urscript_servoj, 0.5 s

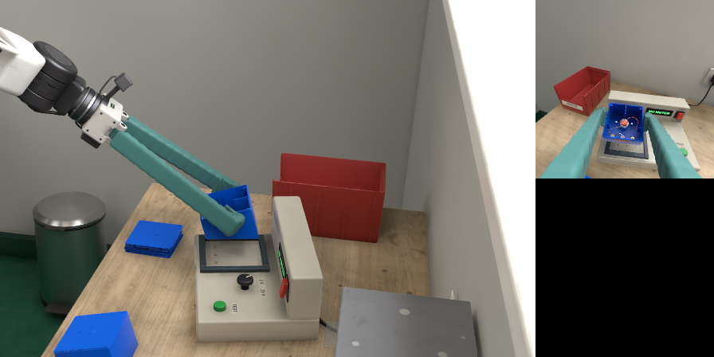R joints -16 7 114 113 -38 95, 915 -3 150, 68 -40 -62, -51 -86 -1, 105. Torso joints 162. Camera 136 -1123 865, 55 71 -43, 80 -60 4
servoj([-0.2728, 0.1259, 1.9914, 1.9732, -0.6669, 1.6542])
rq_move(114)
set_torso([0.162])

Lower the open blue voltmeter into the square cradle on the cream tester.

servoj([-0.2517, 0.1213, 2.0062, 1.9575, -0.6566, 1.6577])
rq_move(124)
